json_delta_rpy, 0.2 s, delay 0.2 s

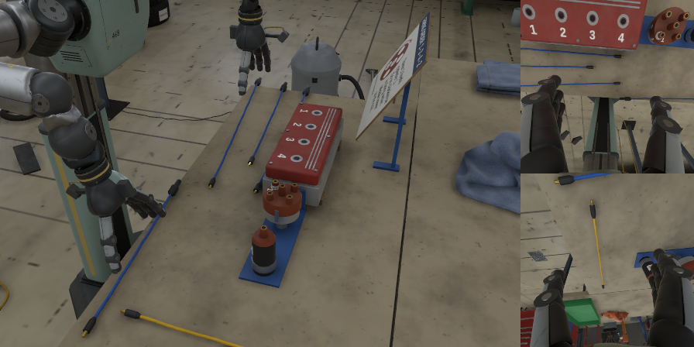R 417 -533 1027, 30 5 -95, -1 100 5, 126, tips 0 -75 145, 23 74 147, 0 74 147, -23 74 147. L 485 2 1136, 0 0 -100, 0 -100 0, 126, tips 0 76 145, 23 -74 147, 0 -74 147, -23 -74 147. Base. Camera 865 -1123 1682, -25 77 -59, 95 30 -1

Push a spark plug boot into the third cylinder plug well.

{"right": {"position": {"x": 15.5, "y": 22.4, "z": -7.8}, "rotation": {"roll": -0.2, "pitch": -2.5, "yaw": 2.2}}, "left": {"position": {"x": 0.3, "y": -0.1, "z": -0.2}}}
